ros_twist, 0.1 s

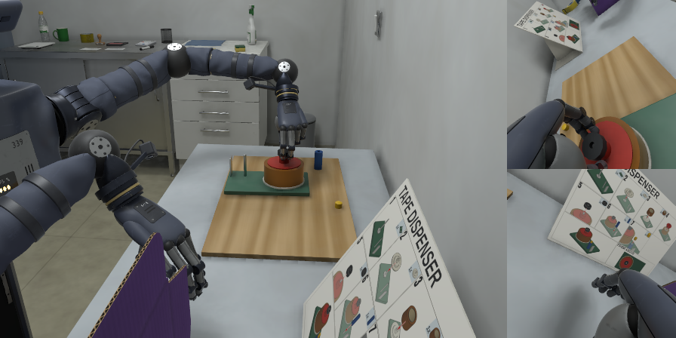R 539 -61 118, 0 0 -100, 100 0 0, 96, tips 15 -12 123, 21 106 124, 4 106 125, -13 107 122, -28 104 102. L 504 525 114, -1 1 -100, -53 85 1, 34, tips 16 -23 124, 24 -72 126, 6 -70 125, -10 -43 56, -22 -42 51. Base. Camera 917 -535 556, -40 83 -40, 90 43 -1

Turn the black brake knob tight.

right_twist: {linear: {x: 0.000, y: 0.000, z: 0.000}, angular: {x: 0.00, y: 0.00, z: 0.00}}
right_gripper: {position: 0.096}
right_thumb: {thumb_x: 0.000, thumb_y: 0.000, thumb_z: 0.000}
right_index: {index_x: 0.000, index_y: 0.000, index_z: 0.000}
right_middle: {middle_x: 0.000, middle_y: 0.000, middle_z: 0.000}
right_ring: {ring_x: 0.000, ring_y: 0.000, ring_z: 0.000}
right_little: {little_x: 0.000, little_y: 0.000, little_z: 0.000}
left_twist: {linear: {x: -0.001, y: -0.004, z: 0.002}, angular: {x: -0.01, y: -0.03, z: 1.72}}
left_gripper: {position: 0.039}
left_thumb: {thumb_x: 0.000, thumb_y: 0.000, thumb_z: 0.000}
left_index: {index_x: 0.000, index_y: 0.000, index_z: 0.000}
left_middle: {middle_x: 0.000, middle_y: 0.000, middle_z: 0.000}
left_ring: {ring_x: 0.000, ring_y: 0.000, ring_z: 0.000}
left_little: {little_x: 0.000, little_y: 0.000, little_z: 0.000}
cmd_vel: {linear: {x: 0.000, y: 0.000}, angular: {z: 0.00}}
